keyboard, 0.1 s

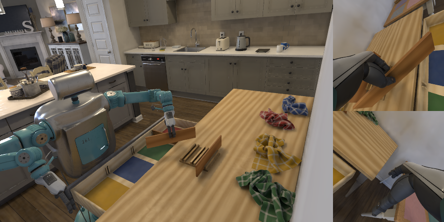R -473 633 598, 0 100 0, 82 0 -58, 96, tips 15 -12 123, 21 106 124, 4 106 125. L -44 645 1036, 1 100 0, -21 0 98, 3, tips 15 -36 124, 21 -55 125, 3 -54 126. Base. Camera 1616, -5 43 90, 99 11 0

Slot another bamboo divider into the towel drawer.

L> a9 f2 w5 e3 x3
